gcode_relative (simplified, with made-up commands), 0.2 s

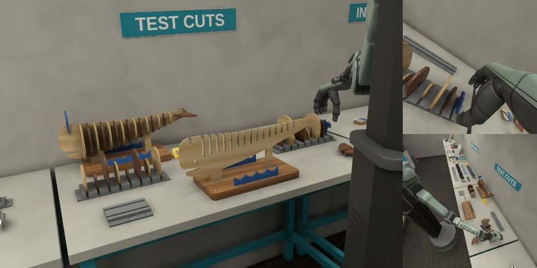R 837 -148 913, 8 4 -100, 94 34 9, 86, tips 19 4 149, 27 109 150, 5 108 150, -16 109 145. Base. Camera -574 341 1307, 95 2 -31, 1 -100 -5

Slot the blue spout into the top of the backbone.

G91 G1 X0.9 Y-0.5 Z-3.5
